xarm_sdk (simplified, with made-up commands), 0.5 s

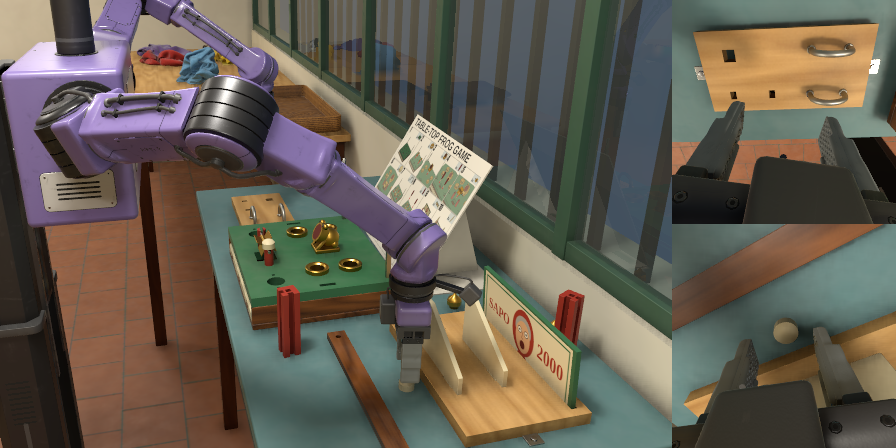R 519 -390 47, 0 0 -100, 23 97 0, 52. L 401 369 172, 0 0 -100, -20 -98 0, 69. Base. Camera 193 -1231 653, 22 90 -38, 97 -24 0
right.set_servo_cartesian([518.6, -389.7, 46.6, -179.9, -0.1, 166.5])
right.set_gripper_position(469)
left.set_servo_cartesian([401.2, 369.3, 172.3, -180.0, 0.3, -11.7])
left.set_gripper_position(623)
base.move(0.0, 0.0, 0.0)

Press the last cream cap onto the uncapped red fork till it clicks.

right.set_servo_cartesian([519.3, -388.0, 26.5, -179.9, 0.1, 166.4])
left.set_servo_cartesian([401.1, 369.4, 172.2, -180.0, 0.3, -11.7])
base.move(-0.1, 0.0, 0.0)
